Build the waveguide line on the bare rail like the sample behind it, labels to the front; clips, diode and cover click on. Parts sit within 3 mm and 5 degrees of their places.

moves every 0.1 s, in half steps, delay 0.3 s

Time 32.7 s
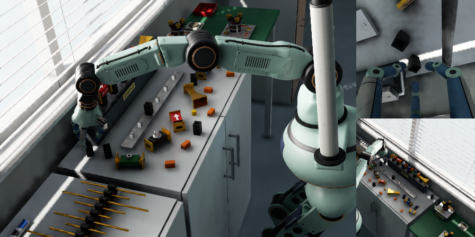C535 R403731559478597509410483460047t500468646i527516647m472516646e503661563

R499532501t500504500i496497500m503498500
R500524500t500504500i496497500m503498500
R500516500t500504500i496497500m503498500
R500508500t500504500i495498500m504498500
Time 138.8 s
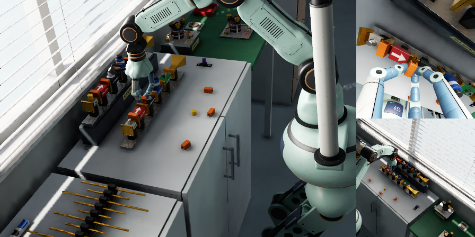C535 R450720602500600500536500593009t500473646i505501648m494502647e528623585

R501514499
R500512500
R500510500
R500506500
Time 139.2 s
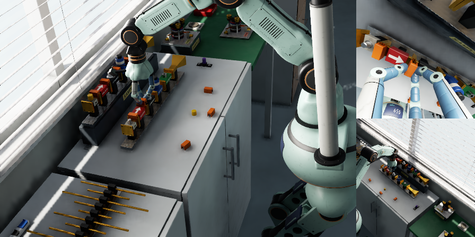C535 R450722602499600501537499593009t500473646i505501648m494502647e527624585

hold
hold
Rt500496499i502503500m498503500
hold
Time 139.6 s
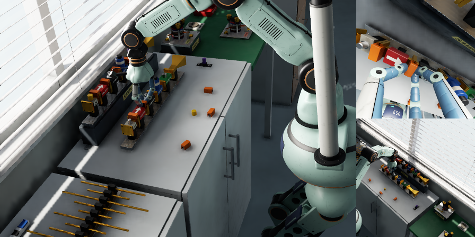C535 R449724602499600501537499593009t500473646i505501648m494502647e527624586

hold
Rt500494500i501501500m500501499
Rt500495501i500500499m501500499
hold
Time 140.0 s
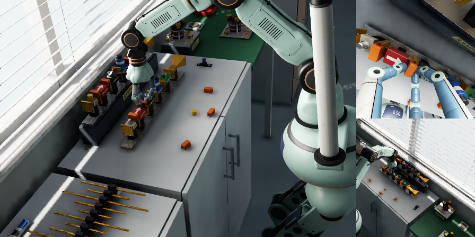C535 R449724602499600501537499593016t500470645i507504648m492504647e527624586

Rt500498501
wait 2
R500480500
R502464496500498500500
R519470476500492500500
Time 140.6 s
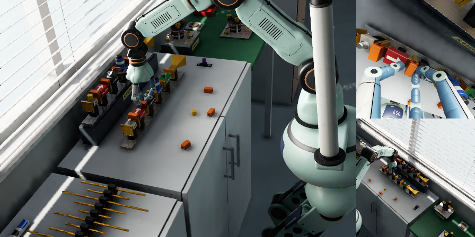C535 R450724602499600501537499593019t500465646i508504647m493504647e527624586

R538486456500480500500
R554494435500458500500
R564498420500438497500
R569502416500428497500
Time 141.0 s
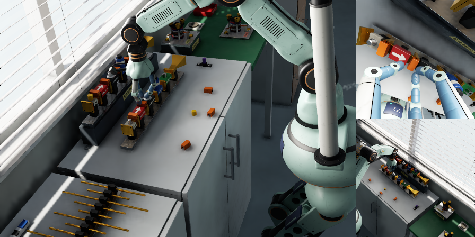C535 R452718599499600501533499595019t500464647i508504647m493504647e532619583

R569508416499426499500
R570518417499426499500
R567532420499426499500
R556552434497430497500
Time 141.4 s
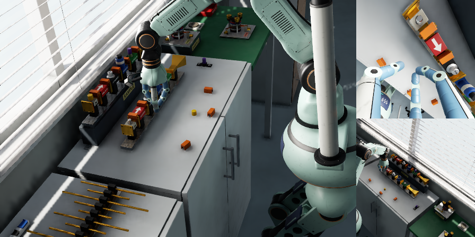C535 R466718581499600501486499599019t500464647i508504647m493504647e542610576

R541568450497438497500
R523568472499458499500
R509556489499478499500
R503532497499492499500
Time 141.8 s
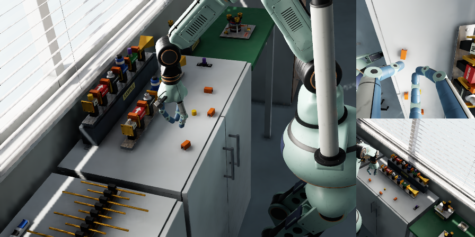C535 R480728565500600500436500577019t500464647i508504647m493504647e544609572

R501510501500498500500
hold
hold
R497512500500498500500t500505500i496498500m504498500
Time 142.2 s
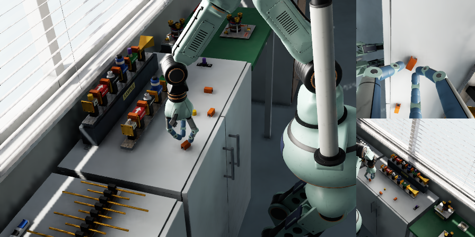C535 R482738563501600500425500566019t500464647i508504647m493504647e540612571

R496524498500496500500
R496526498t500505500
R499522499t500505500
R500512500t500505500
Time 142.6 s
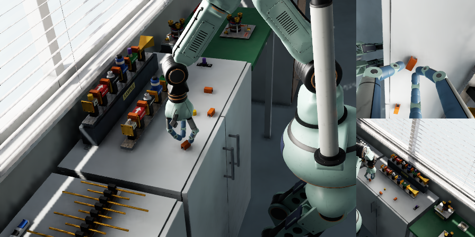C535 R482739563500600500424500565017t500467647i507504648m493504647e538613571

R501504501t500505500
Rt500501500i495498498m505498498
R500500500t500504498i490495494m509496495
Rt500507497i486493492m513493492
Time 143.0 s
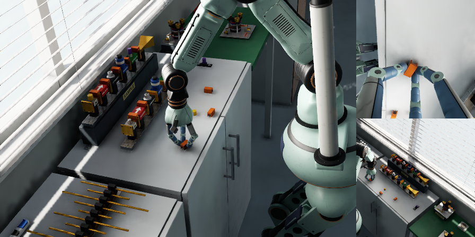C535 R481743562500600500423500564012t500472647i507503648m494503648e536614570

Rt500509497i485493491m514493491
Ri485493491
hold
hold
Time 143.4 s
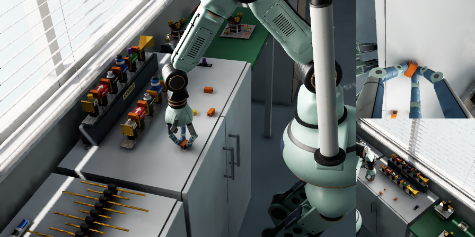C535 R482743563500600500423500564010t500473646i506502648m494502647e536614570

R500496500
R500478500
R499454501500502500500
R496430507500512500500
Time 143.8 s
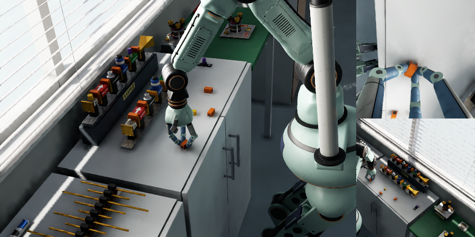C535 R482743563500600500423500564009t500474646i506502648m494502647e536614570

R493416515500526500500
R485414534500538500500
R477422549500548500500
R470440567500550500500
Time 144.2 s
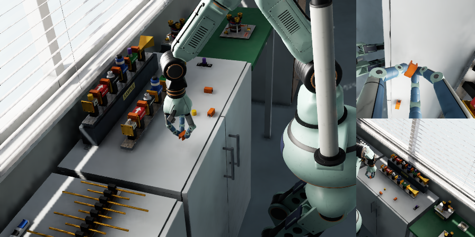C535 R481729564500600500430500572009t500474646i506502648m494502647e545609572

R464456578501550499500
R461472587501552499500
R461482589500552500500
R459490591500550500500
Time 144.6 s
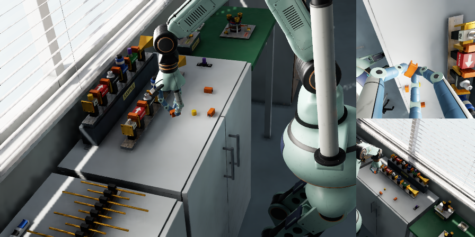C535 R475714578500600500461500592009t500474646i506502648m494502647e548607576

R459496591501550499500
R459504591503550500500
R459508591501550501500
R464514584501542501500
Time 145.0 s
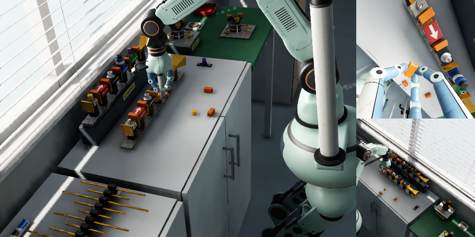C535 R466712598501600499500501600009t500474646i506502648m494502647e541612583

R468522577503534500500
R477530552503520500500
R487532527501508501500
R495520510
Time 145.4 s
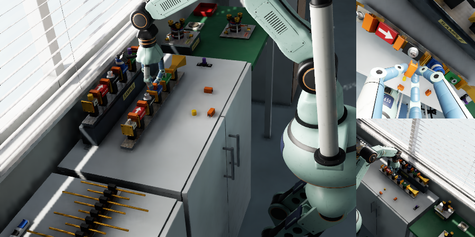C535 R458715617501600500532500595009t500474646i506502648m494502647e533620591

hold
hold
hold
R504504504500502500500
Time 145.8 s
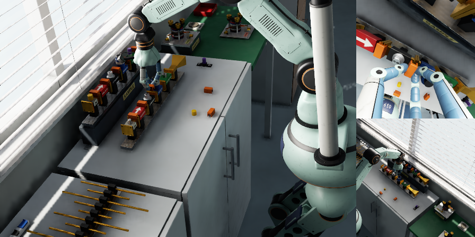C535 R456719621500600500536500593009t500474646i506502648m494502647e530623593

R507506510497502500500
R507506510
R504506504
R500510500
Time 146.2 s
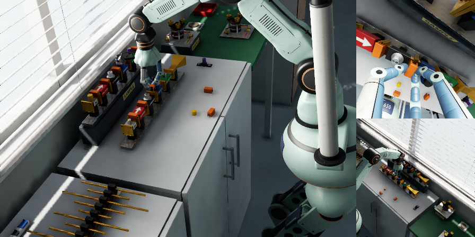C535 R457720622500600499537501593009t500474646i506502648m494502647e531623594

R500512500
R500512500
R500510500
R500506500
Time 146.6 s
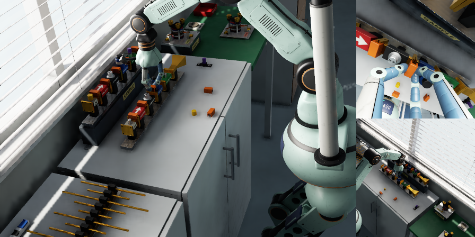C535 R457722622500600499536501593009t500473646i506502648m494502647e530623594

hold
hold
Rt500495499i502503500m498502500
Rt500497499
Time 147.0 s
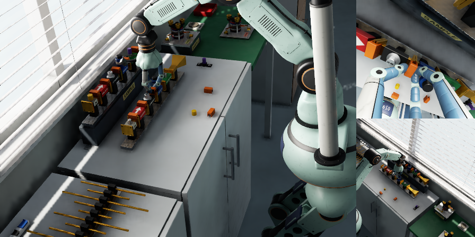C535 R457723622500600499536501593009t500473646i506502648m494502647e530624594

Rt500497499m498503500
Rt500495499m500501499
Rt500493500i500502499
Rt500495501i500502500m501501499
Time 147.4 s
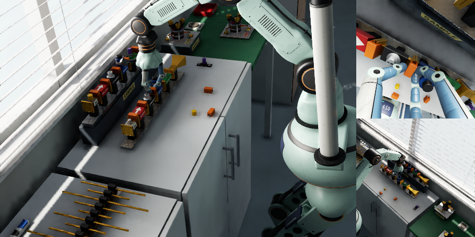C535 R457723622500600499536501593015t500470645i508503648m492503647e530624594

Ri500503499m502501499
Ri499503500m501501500
Ri498502499
Ri497501499
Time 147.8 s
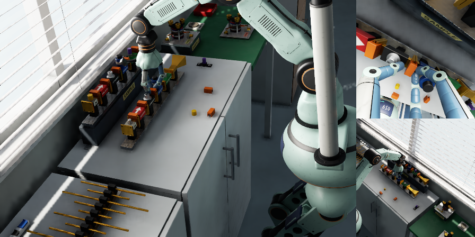C535 R457723622500600499536501593019t500464646i508504647m493504646e530624594

Ri497500499
Ri496499500
R501496501i496499500
R501476501i496498500
R504454499500498500500i497498499m501500500
R521444494500488500500i500500499
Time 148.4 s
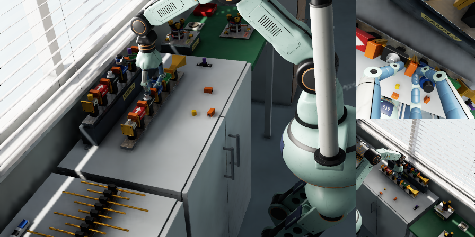C535 R457723622500600499536501593019t500464646i507504647m492504647e530624594

R541444486500474500500
R567456478500456500500i501501499
R588472471500438500500
R600488469500430500500
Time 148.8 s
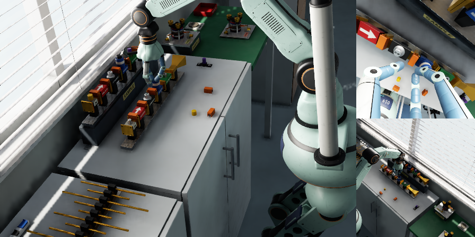C535 R462712621500600499527501596019t500464646i506503647m492504647e536617592

R600500469500430500500
R600514469500430500500
R597528469499428499500
R584546473499430499500
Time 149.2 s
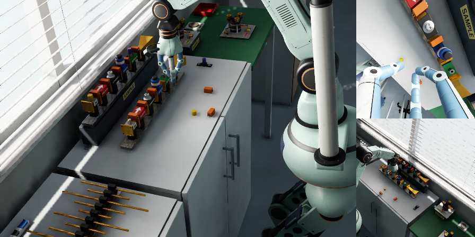C535 R482709614499600500478500597019t500464646i507504646m492504647e553606586

R571566476501430499500
R551582484501434499500
R531590490499440499500
R514578495499462499500
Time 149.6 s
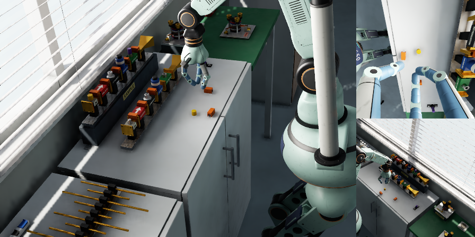C535 R501719608500600500431500572019t500464646i507504646m492505647e563601582

R507558499500482500500
R503530500
hold
R500500500
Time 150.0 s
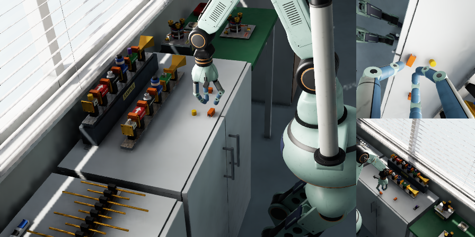C535 R506736607500600500412500547019t500464646i507504646m493505647e555605586

hold
R499502499t500504500i496498500m504497499
R497512497500498500500
R497524497t500504500
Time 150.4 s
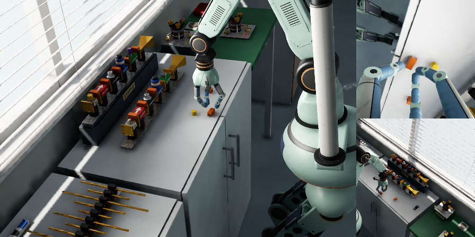C535 R506737607500600500412500547019t500464646i507504646m493505647e554605586

R499530499t500504500
R500526497t500504500
R501514499t500504500
Rt500504500
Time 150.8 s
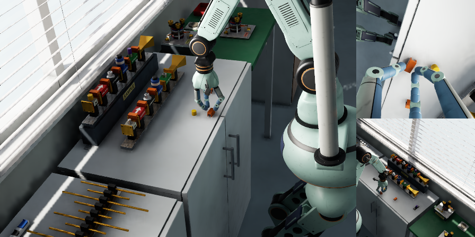C535 R505741607500600500411500546014t500469646i506502647m493503648e550607587

Rt500501500i496499498m505499498
Rt500503499i491496495m509496495
Rt500507497i487494492m513494492
Rt500508497i487493491m514493491
Ri486494492
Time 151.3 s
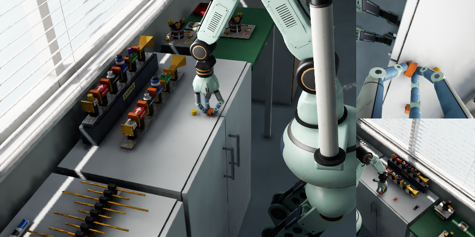C535 R506743606500600500411500546012t500472646i506503647m493503648e549608588

hold
hold
R500496500m514494492
R499474501i487494492
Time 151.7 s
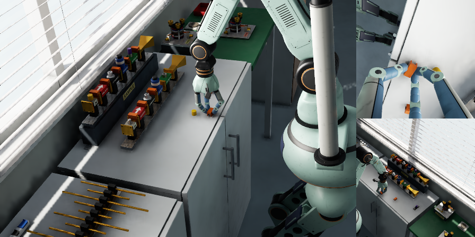C535 R506743606500600500411500546010t500473646i505501647m494502647e549608588

R497450500500494500500
R494424503500474500500
R488406508500454500500
R475404518500438500500
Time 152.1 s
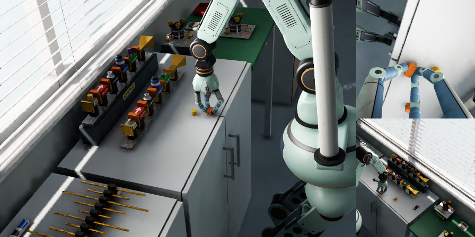C535 R505739606500600500411500546010t500473646i505501647m494502647e553606586

R457410527500426500500
R438428539500420500500
R425448552499420499500
R416470557499422499500
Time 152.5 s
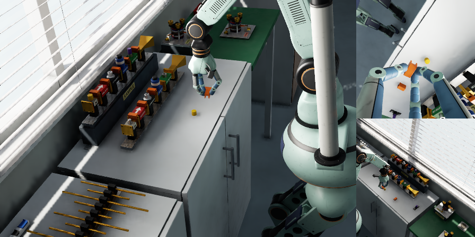C535 R501719609500600500400500509010t500473646i505501647m494502647e563601582

R412486558500420500500
R412498558501420501500
R415508559500422503500
R421524556500430503500
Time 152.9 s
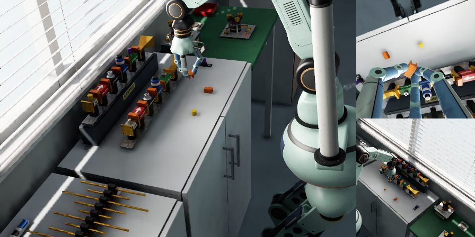C535 R485709620501600499413500450010t500473646i505501647m494502647e551607589

R432538548501442501500
R454546530501462501500
R478546512501482501500
R494528503
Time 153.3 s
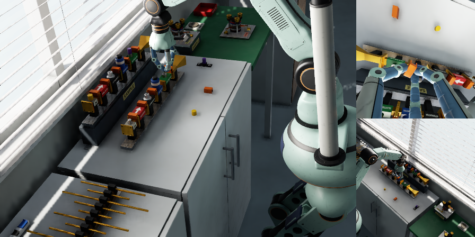C535 R467711633501600499452500412010t500473646i505501647m494502647e536619597

R500510500
hold
hold
R499504496501502501500
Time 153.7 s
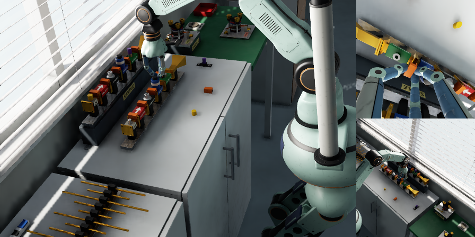C535 R462719635501600500465500407010t500473646i505501647m494502647e532623599

R500508492503504500500
R500508492
R499508496
R500512500
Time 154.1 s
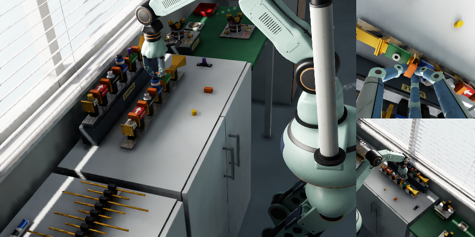C535 R462720635500600501463501407010t500473646i505501647m494502647e533623598

R500514500
R500512500
R500510500
hold
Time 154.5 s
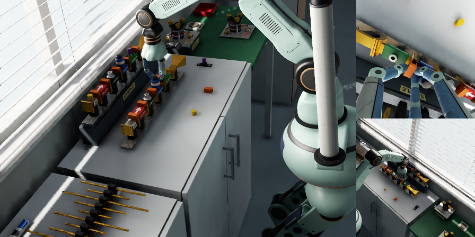C535 R462722634501600501463501407010t500473646i505501647m494501647e532623598

hold
hold
Rt500496499i502503500m499503500
hold
